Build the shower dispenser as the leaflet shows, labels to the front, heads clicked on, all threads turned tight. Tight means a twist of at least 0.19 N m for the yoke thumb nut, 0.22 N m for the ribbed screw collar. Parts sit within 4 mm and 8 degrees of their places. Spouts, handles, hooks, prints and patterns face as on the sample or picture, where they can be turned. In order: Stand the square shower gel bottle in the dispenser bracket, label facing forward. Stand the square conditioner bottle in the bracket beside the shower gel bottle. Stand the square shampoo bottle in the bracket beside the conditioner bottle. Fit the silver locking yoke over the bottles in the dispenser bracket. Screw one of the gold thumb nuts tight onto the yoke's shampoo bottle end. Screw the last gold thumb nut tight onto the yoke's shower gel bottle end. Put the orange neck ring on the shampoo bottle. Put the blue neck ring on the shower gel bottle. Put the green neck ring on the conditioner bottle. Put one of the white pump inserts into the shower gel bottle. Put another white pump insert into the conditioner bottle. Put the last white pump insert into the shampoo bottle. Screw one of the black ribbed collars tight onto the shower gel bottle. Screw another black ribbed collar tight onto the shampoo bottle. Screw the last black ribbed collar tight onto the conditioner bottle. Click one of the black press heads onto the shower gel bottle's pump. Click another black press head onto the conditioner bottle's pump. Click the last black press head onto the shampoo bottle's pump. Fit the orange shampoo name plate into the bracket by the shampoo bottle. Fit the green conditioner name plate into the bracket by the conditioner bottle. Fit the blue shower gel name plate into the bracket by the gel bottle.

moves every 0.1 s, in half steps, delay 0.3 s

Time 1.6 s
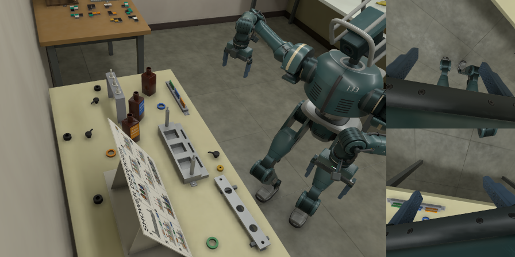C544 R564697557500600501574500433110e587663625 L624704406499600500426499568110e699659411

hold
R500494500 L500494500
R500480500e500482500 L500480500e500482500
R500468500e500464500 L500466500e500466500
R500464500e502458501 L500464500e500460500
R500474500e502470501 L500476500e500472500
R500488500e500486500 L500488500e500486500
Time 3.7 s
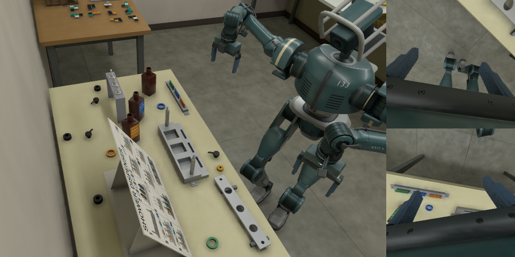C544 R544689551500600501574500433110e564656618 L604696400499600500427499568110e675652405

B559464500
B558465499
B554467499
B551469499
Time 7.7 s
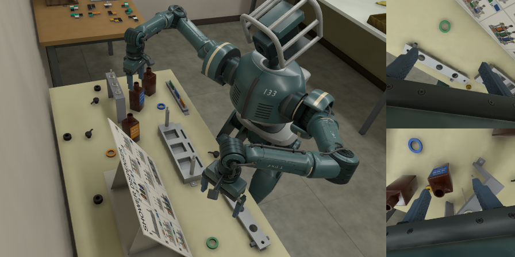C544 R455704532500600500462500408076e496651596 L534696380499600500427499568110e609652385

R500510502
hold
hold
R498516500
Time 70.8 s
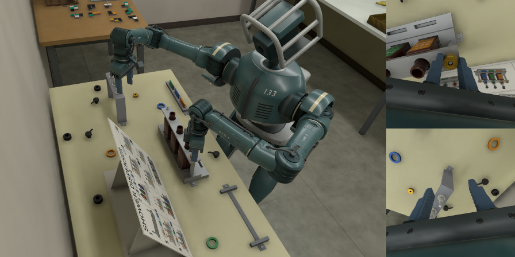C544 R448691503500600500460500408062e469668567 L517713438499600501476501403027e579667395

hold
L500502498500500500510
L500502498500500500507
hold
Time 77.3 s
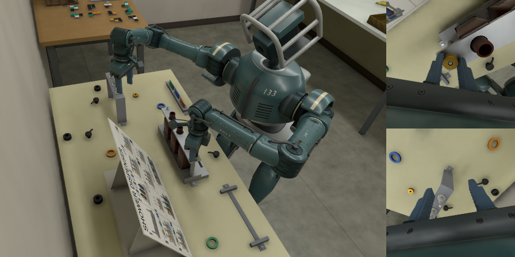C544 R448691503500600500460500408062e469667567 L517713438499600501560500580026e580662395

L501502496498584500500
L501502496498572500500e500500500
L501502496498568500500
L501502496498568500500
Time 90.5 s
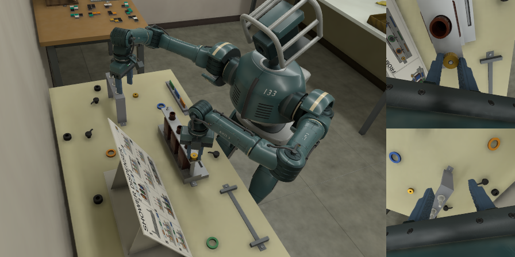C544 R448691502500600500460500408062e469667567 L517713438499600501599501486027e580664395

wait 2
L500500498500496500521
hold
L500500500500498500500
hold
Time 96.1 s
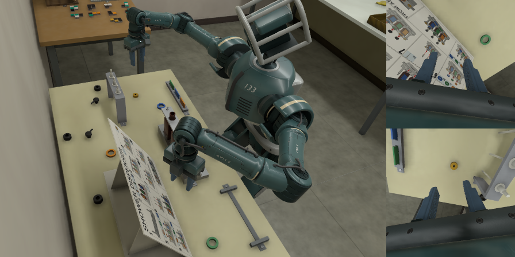C544 R452701559500600500444500417044e501670611 L505691392499600500581501442047e576658374

R491562496500436500500
R491564496500436500500
R493564498500436500500
R496562499500440500500
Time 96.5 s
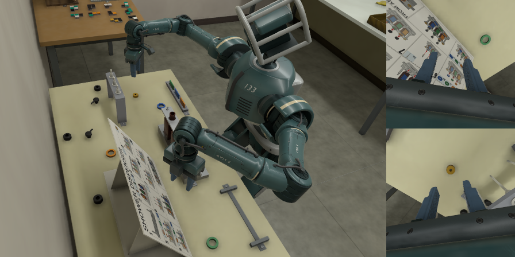C544 R450714558500600500489500401044e501673611 L505691392499600500581501442047e576658374

R498558499498446500500
R498546499499464502500
R498534500500482502500
R500518500
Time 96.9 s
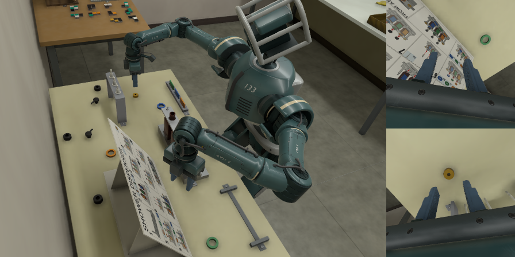C544 R449729557501600499536499407044e502676611 L505691392499600500581501442047e576658374

hold
hold
hold
R501514504
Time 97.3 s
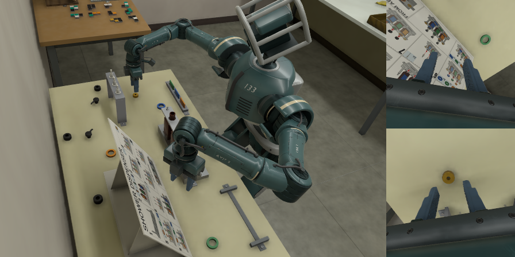C544 R449733557500600500540500409044e502677611 L505691392499600500581501442047e576658374

R502530508
R502544508
R501548504500502498500
R502542501e498500499
R500528500500500500500
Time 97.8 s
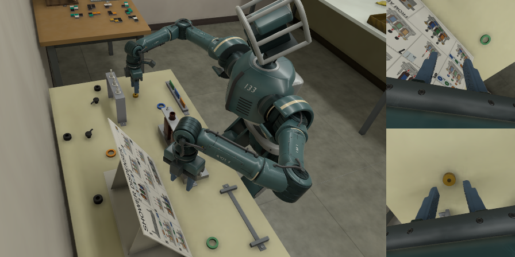C544 R449737558500600500540500409044e502678612 L505691392499600500581501442047e576658374

R500514498
hold
R500500500
hold
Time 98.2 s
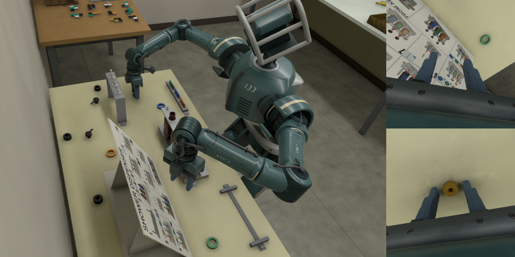C544 R450744559501600500540499408044e502678611 L505691392499600500581501442047e576658374

hold
hold
hold
R498500500
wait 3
R500500500500500500460
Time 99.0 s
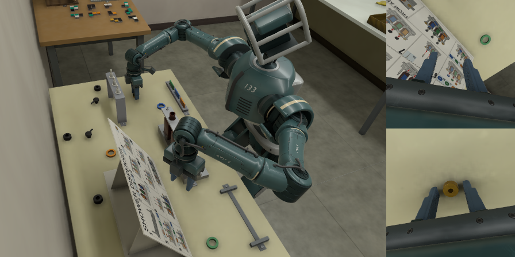C544 R449745559501600500540499408044e502678611 L505691392499600500581501442047e576658374

R500500500500500500460
R500500500500500500462
hold
hold
hold
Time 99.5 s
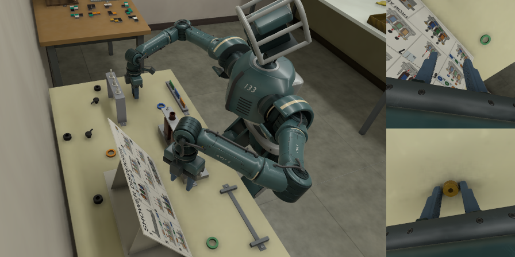C544 R449745559501600500540499408027e502678611 L505691392499600500581501442047e576658374

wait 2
R501480498
R506458492500496500500
R517438477500486500500
R529428460500474500500
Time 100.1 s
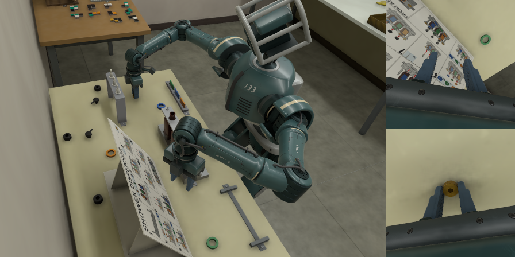C544 R450742558501600500540499408026e502678611 L505691392499600500581501442047e576658374

R543428441500464500500
R550438431502458500500
R553448424502456500500
R556454420500454498500
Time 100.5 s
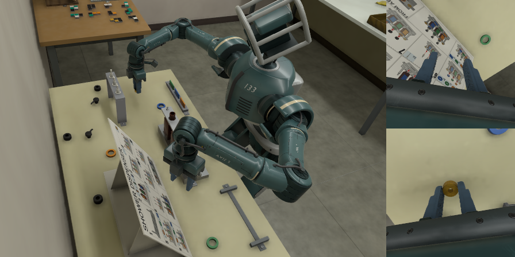C544 R455729550500600500555500417026e501675610 L505691392499600500581501442047e576658374

R560458419500454498500
R560460419500456500500e459484453 Le498500500
R559462417500456500500
R559464417500456498500
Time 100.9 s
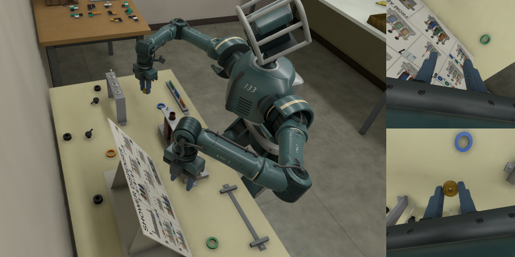C544 R467719534501600500580500440026e494674603 L505691392499600500581501442047e576658374

R561464416500454498500
R558466419500456500500
R553472426500466500500
R546482437500478498500e475482434
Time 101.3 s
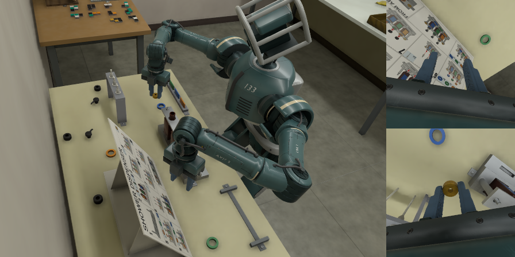C544 R480710516501600501595500470026e484671589 L505691392499600500581501442047e576658374

R532498455498488499500
R519510470
R509510487
R503502497500500500500
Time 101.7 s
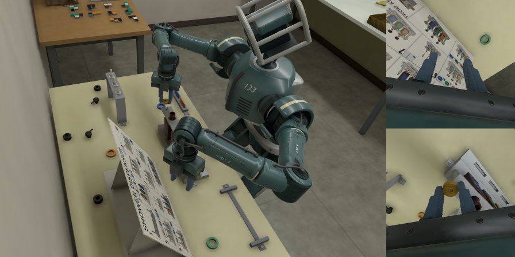C544 R490707502501600501599499488026e478667575 L505691392499600500581501442047e576658374

R500500500
hold
hold
R499502502
R499506502
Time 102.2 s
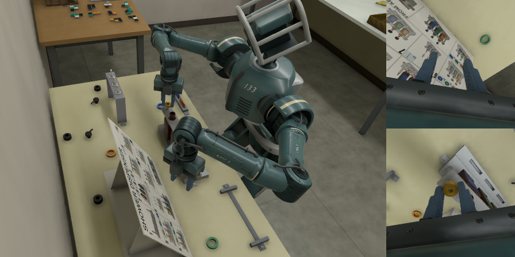C544 R491708501501600500599500489026e477668573 L505691392499600500581501442047e576658374

R499510502
R498510500
R500510500
R500510500
R500512500
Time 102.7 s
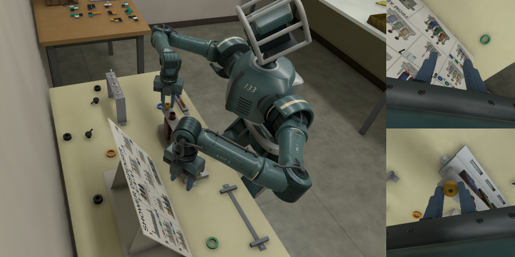C544 R491709501501600500599499489026e478669574 L505691392499600500581501442047e576658374

R500510500
hold
hold
R498504500500544500500
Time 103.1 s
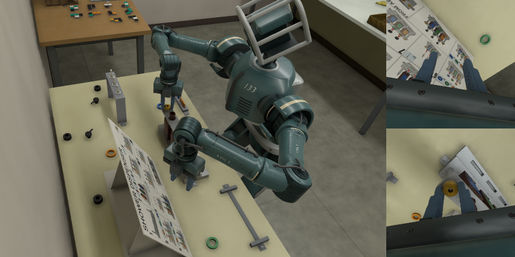C544 R491712501501600500599499489026e478670574 L505691392499600500581501442047e576658374

R498504500500590500500
R498504500500608500500
R500504498500610500500e501488504
R500504498500610500500
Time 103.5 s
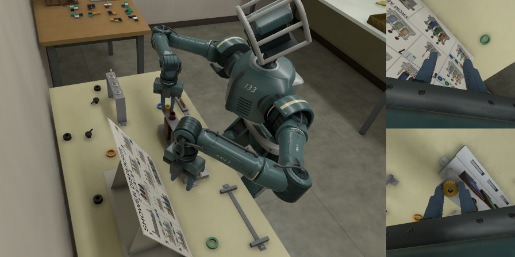C544 R491712501501600500591499458026e478670574 L505691392499600500581501442047e576658374

R500504498500610500500
R500504498500610500500
R500504498500612500500
R500504498500610500500e502488500
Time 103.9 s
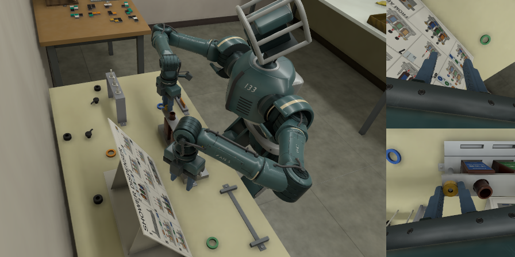C544 R491712501501600500543500409026e478668575 L505691392499600500581501442047e576658374

R500504498500610500500
R500504498500610500500
R499504496500612500500
R499504496500610500500
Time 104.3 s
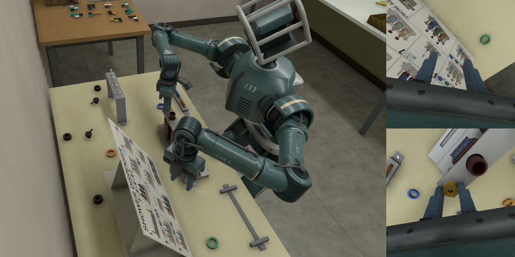C544 R491712502501600500464500407026e478666575 L505691392499600500581501442047e576658374

R499504496500610500500e500488502
R499504496500610500500
R499504496500612500500
R499504496500610500500
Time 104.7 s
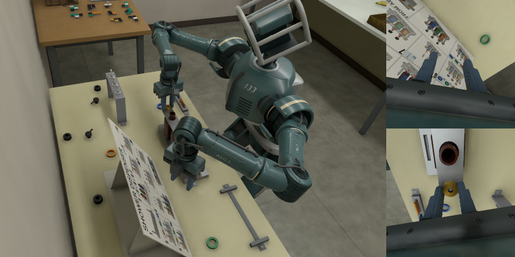C544 R491712502500600500408500462026e479664575 L505691392499600500581501442047e576658374

R497504497500612500500e502488500
R497504497498612500500
R497504497498610500500
R497504497498610500500
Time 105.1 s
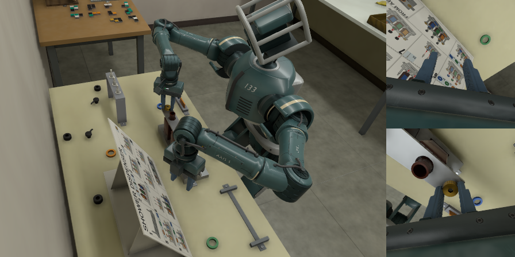C544 R491712502500600501409500540026e479662575 L505691392499600500581501442047e576658374

R497504497500610500500
R497504497500610500500e502486500
R497504497498610500500
R495504497499610502500
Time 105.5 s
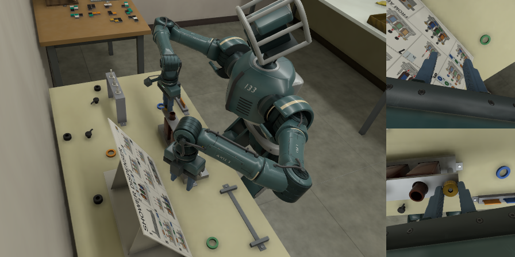C544 R492712502501600501467500594026e479660575 L505691392499600500581501442047e576658374

R495504497500610502500
R495504497500612500500e502486501
R496504499498604500500
R498504499500566502500
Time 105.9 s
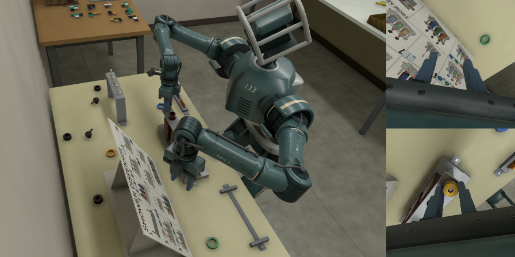C544 R492712501501600501544499590026e480658575 L505691392499600500581501442047e576658374

hold
hold
R498504499498502500500
hold
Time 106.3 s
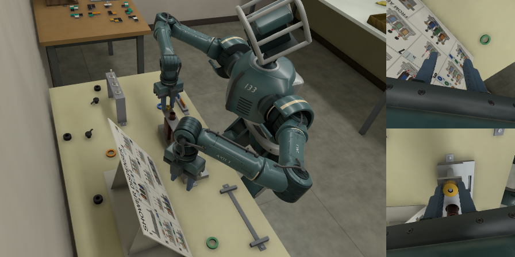C544 R491712501501600501587499549026e480655575 L505691392499600500581501442047e576658374

hold
R500500500500500500500
hold
hold
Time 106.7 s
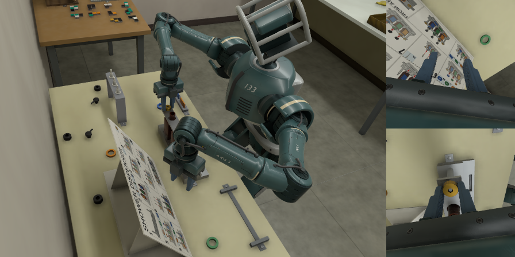C544 R491712501501600500587499549026e480656576 L505691392499600500581501442047e576658374

hold
R500500500500500500510
R500500500500500500508
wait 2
R500500500500496500500
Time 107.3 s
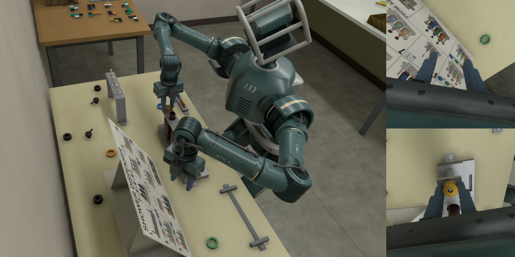C544 R491712501501600501587499549036e480656576 L505691392499600500581501442047e576658374

R498502499500464500500
R498504499500422500500
R498504499500398500500
R500502500500392500500
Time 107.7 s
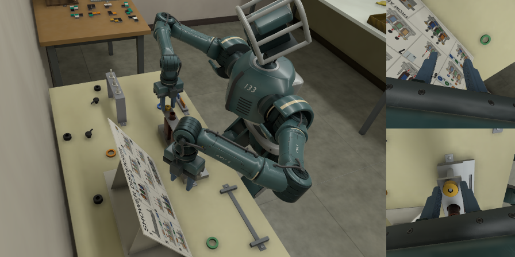C544 R491712501501600501585499552034e480656575 L505691392499600500581501442047e576658374

R500500500498390500500e500506500
R500500500498390500500
R500500502500390500500
R500500502500390500500
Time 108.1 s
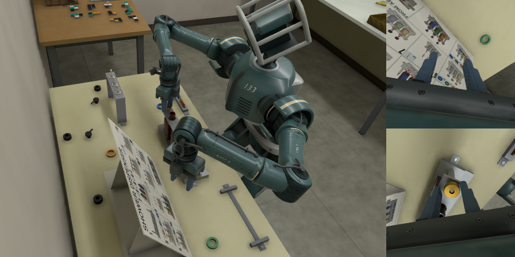C544 R491713501501600500517500598034e479659575 L505691392499600500581501442047e576658374

R500500500500390500500
R500500500500390500500
R500500500500390500500e499504496
R500500500500392500500
